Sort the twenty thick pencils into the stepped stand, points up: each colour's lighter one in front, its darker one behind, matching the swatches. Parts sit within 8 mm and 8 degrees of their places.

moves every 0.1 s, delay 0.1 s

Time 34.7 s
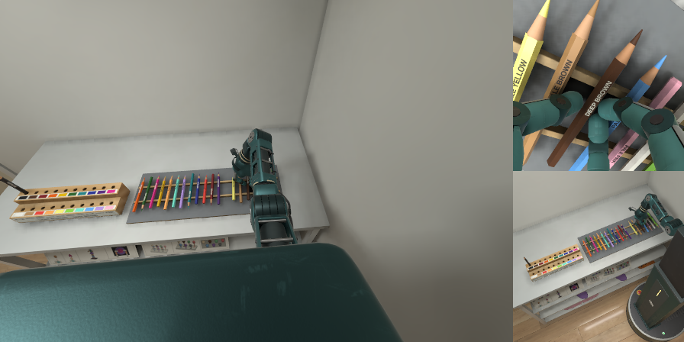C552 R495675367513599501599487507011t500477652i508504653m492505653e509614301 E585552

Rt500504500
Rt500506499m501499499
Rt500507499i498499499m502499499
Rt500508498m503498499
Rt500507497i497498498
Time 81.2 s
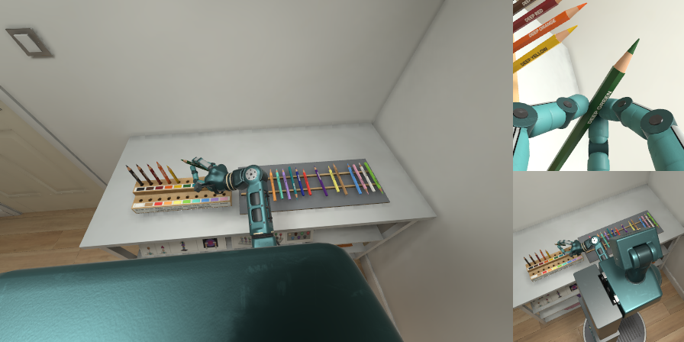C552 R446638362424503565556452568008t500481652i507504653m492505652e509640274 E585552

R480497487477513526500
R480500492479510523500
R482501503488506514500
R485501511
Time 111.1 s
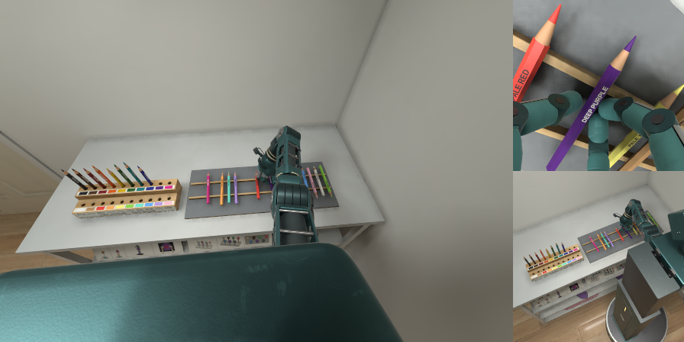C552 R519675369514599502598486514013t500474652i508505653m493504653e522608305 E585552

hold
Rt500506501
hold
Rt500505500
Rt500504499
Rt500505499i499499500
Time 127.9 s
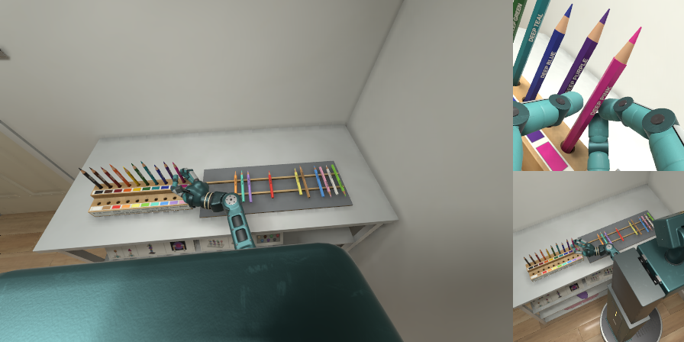C552 R431653361436501577577500564014t500472651i508505652m493504652e502644265 E585552

Rt500502501m500500501
Rt500505501m500500501
hold
hold
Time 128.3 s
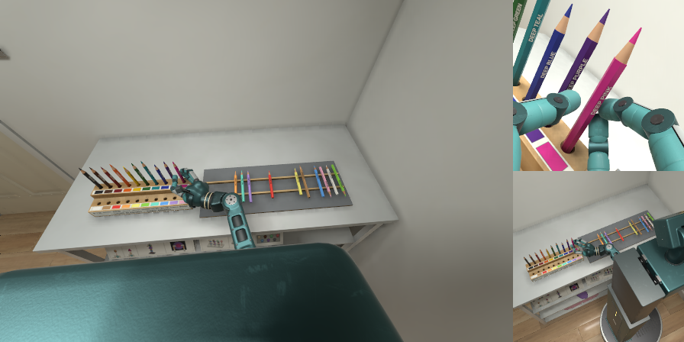C552 R431653361436501577577500564013t500474652i508504653m492505653e502644265 E585552

hold
R506500495
R512499490
R521498487497500499500
R530499489493500497500
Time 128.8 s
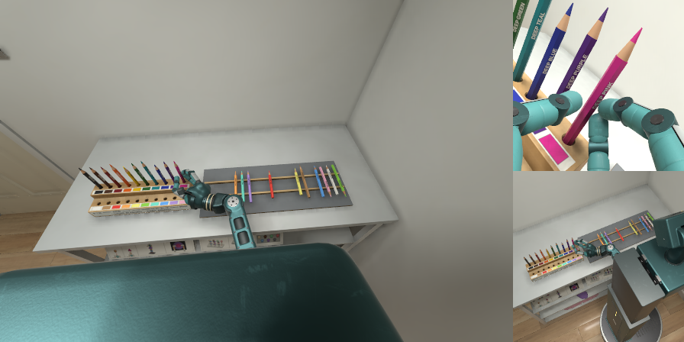C552 R435652358436502577577500564013t500474652i508504653m492505653e505646261 E585552

R542507503485501494500
R552513519477502490500
R557515527472503487500
R559515527469505484500
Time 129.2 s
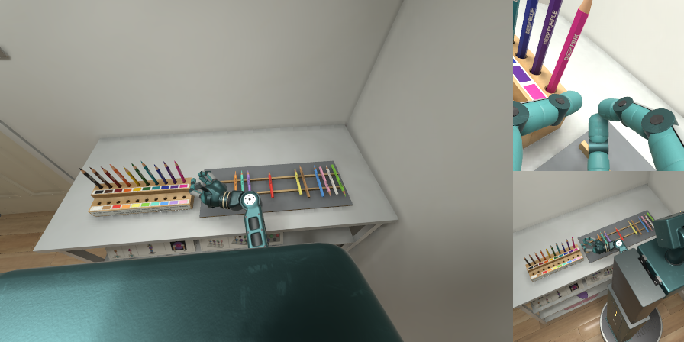C552 R451656360439524575578506562013t500474652i508504653m492505653e510646262 E585552

R559513523469507483500
R559510519469509482500
R558507515469511481500
R557503511470513481500
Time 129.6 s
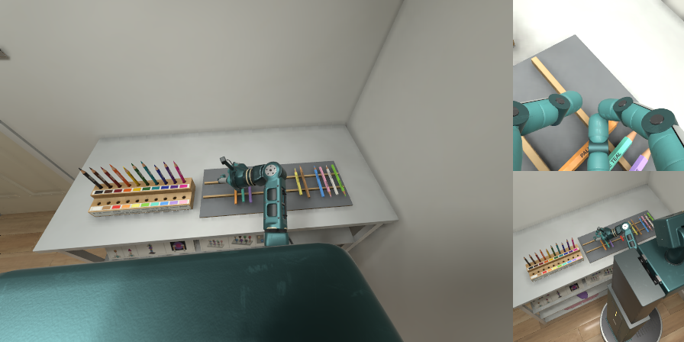C552 R478663369457569558586513549013t500474652i508504653m492505653e516637279 E585552

R555501506471515481500
R554500502472516480500
R550500498475516481500
R544501495479515482500
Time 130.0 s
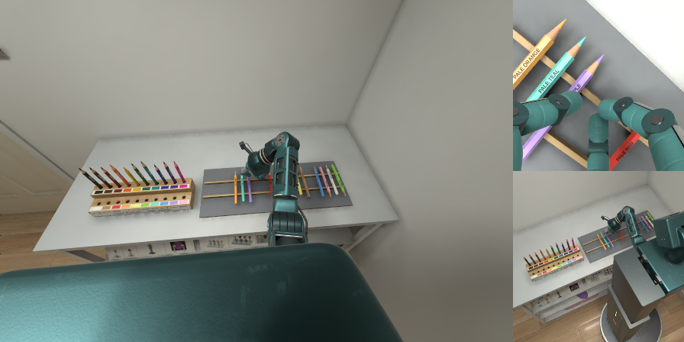C552 R506665371494597522597501523013t500475652i508504653m492505653e521617299 E585552

R532502494485511487500
R520501495491507492500
R509501497496503495500
R502500499
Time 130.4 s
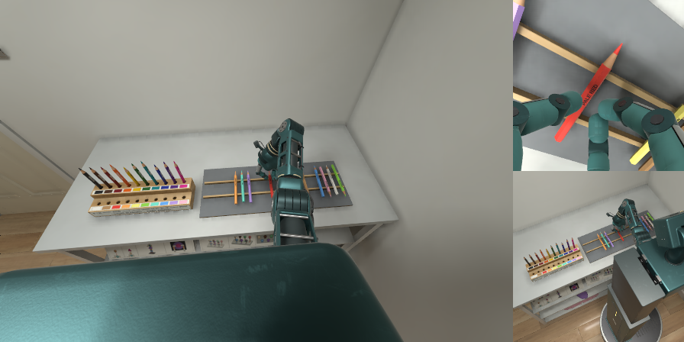C552 R519666368512599502599488509012t500475652i508504653m492505653e522610303 E585552

hold
hold
hold
hold
B503500500
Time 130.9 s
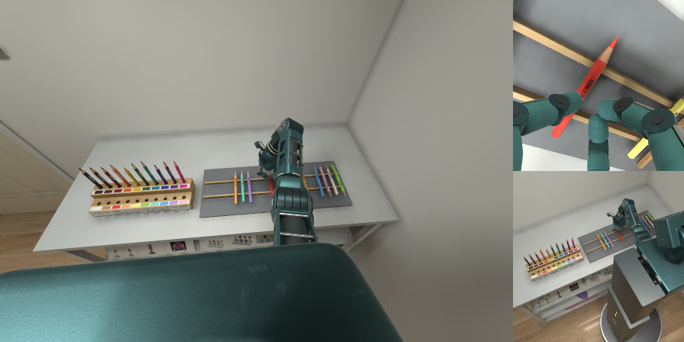C552 R520666368514599501599486509012t500475652i508504653m492505653e522610304 E585552

B512500500
B524500500
B537500499
B547500499
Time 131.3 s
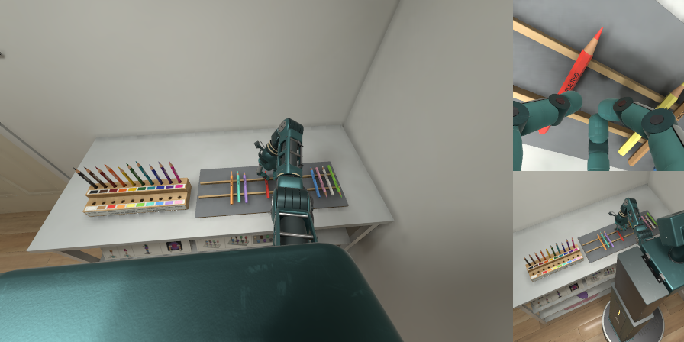C552 R520666368515599501599485509012t500475652i508504653m492505653e523610304 E585552

B554500499
B559500499
B562500499
B562500499
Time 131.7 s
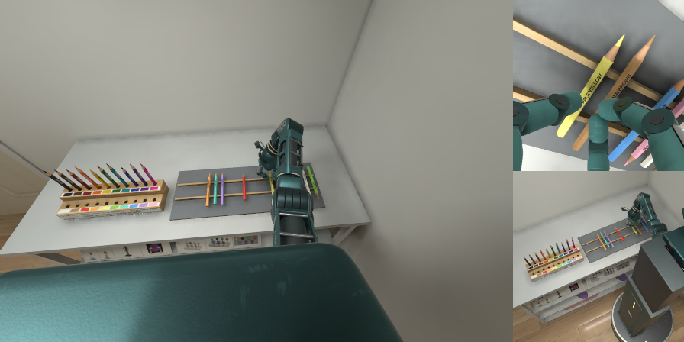C552 R520666368514599501599486509012t500475652i508504653m492505653e522610304 E585552

B559500499
B552500499
B543500499
B533500500
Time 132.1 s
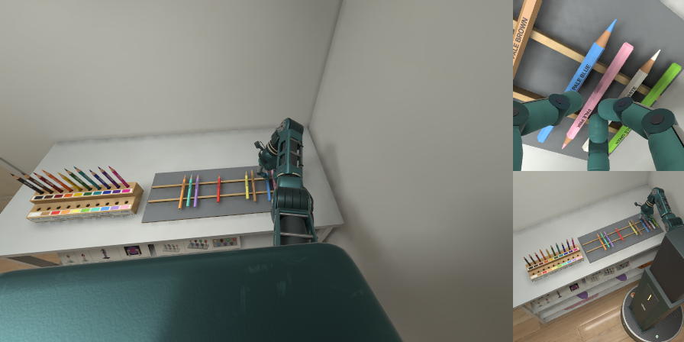C552 R519666368514599501599486509012t500475652i508504653m492505653e521610304 E585552

B521500500
hold
hold
hold
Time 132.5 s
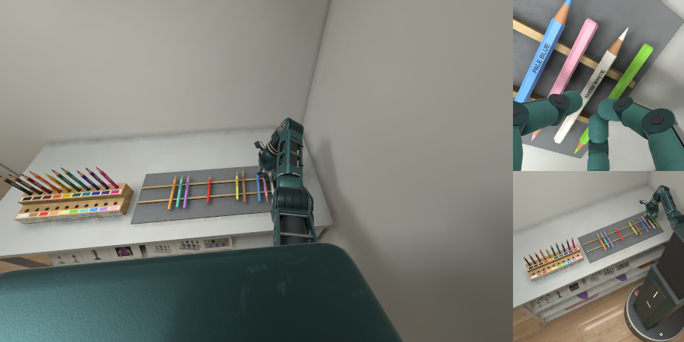C552 R519666368514599501599486509012t500475652i508504653m492505653e522610304 E585552

hold
hold
hold
R502502501
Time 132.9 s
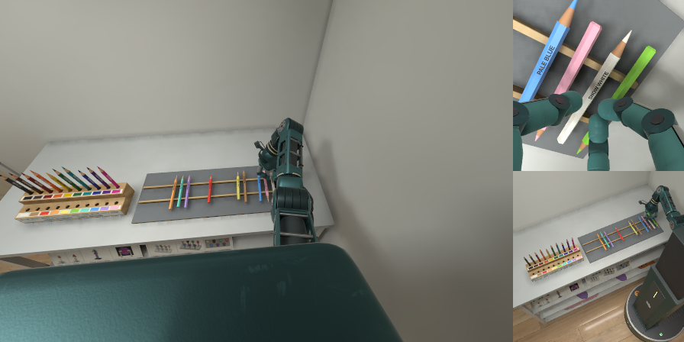C552 R520666368514599501599486509012t500475652i508504653m492505653e522610304 E585552

R503505503501501500500
R504507503
R504509502
R503511501
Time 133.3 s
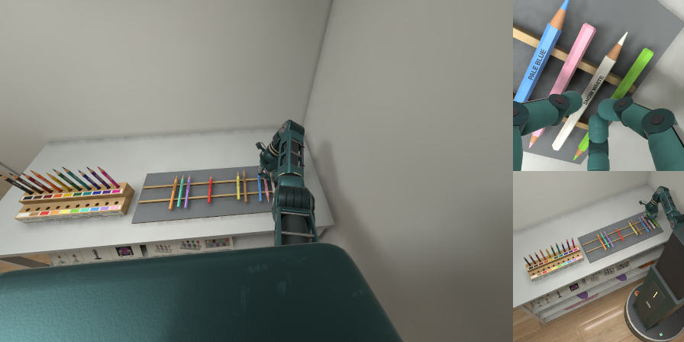C552 R521669369514599501599486508012t500475652i508504653m492505653e523609304 E585552

R502512500
R502511500
R502508500
R501505500
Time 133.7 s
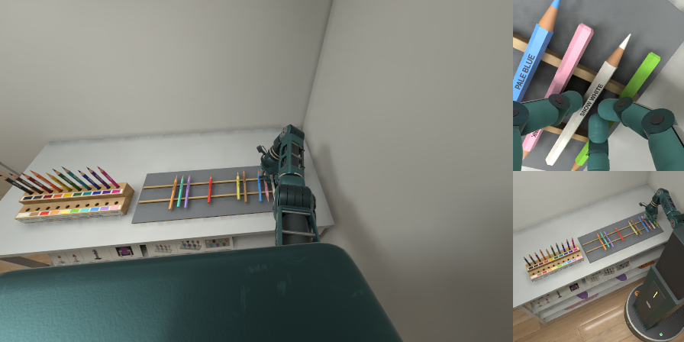C552 R522674369514599501599486508012t500475652i508504653m492505653e524608305 E585552

R501503500
R500502500
hold
hold
hold
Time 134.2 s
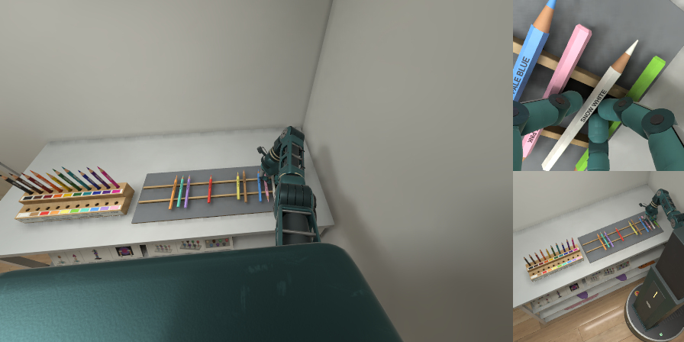C552 R522675369514599502599486508012t500475652i508504653m492505653e524608305 E585552

Rt500506501
hold
Rt500505500
Rt500503499
Rt500504498m501499499
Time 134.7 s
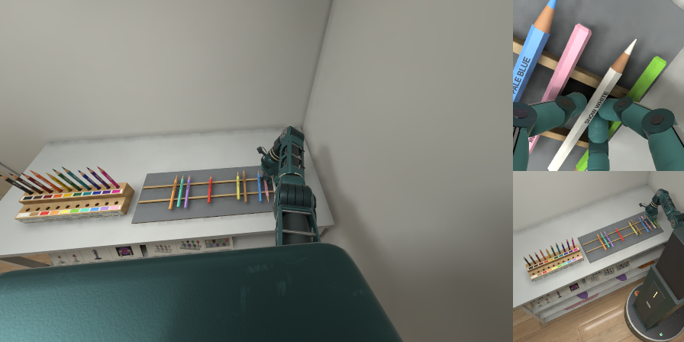C552 R522675369514599502599486508009t500479653i508504653m492505653e523608305 E585552

Rt500504498m502499499
Rt500505497i498499499m502499498
Rm503498498
Ri497498499
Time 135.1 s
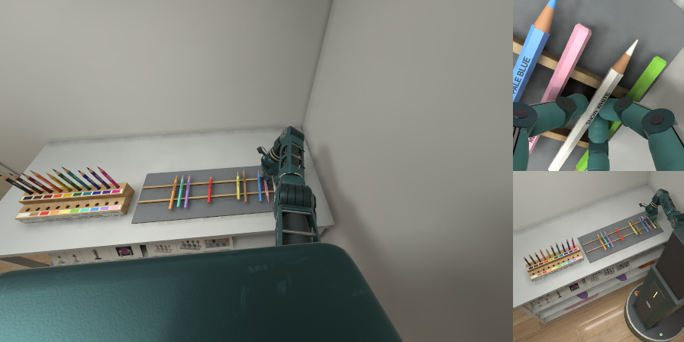C552 R522675369514599502599486508009t500481652i508504653m492504653e523608305 E585552

Rt500504499m504498498
hold
hold
R499493500
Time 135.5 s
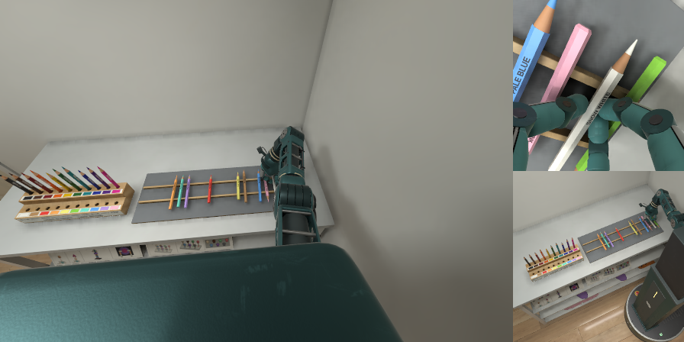C552 R522675369514599502599486508008t500481652i507504653m493504652e523608305 E585552

R497485499500500501500
R490480498500498502500
R479479498500495505500
R460485497502490510500
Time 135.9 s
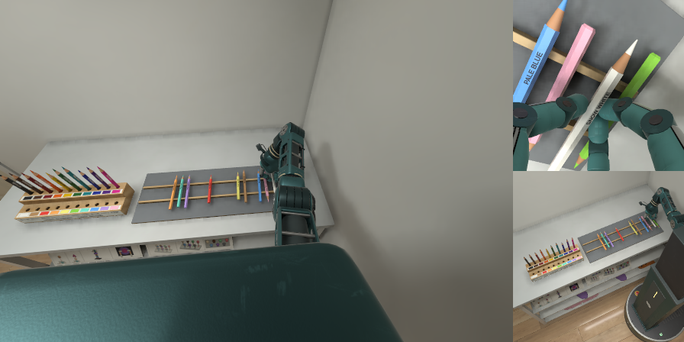C552 R520669369512599502599487509008t500481652i507504653m493504652e523609304 E585552

R443492496505485515500
R436494497508482517500
R435491498511481518500
R436488498514481520500
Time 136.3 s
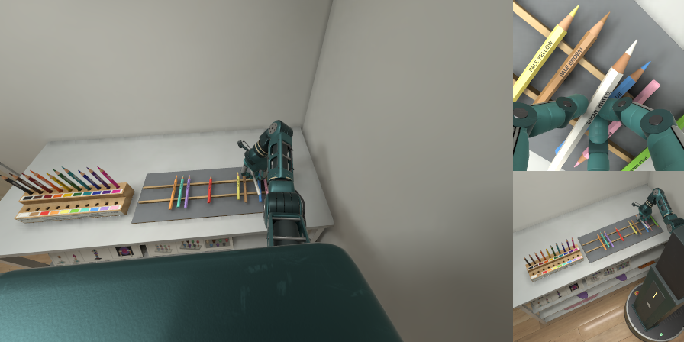C552 R493664368488599512594508533008t500481652i507504653m493504652e515615301 E585552

R436486497516482521500
R437485495518484521500
R437486492519486522500
R437488489520488523500
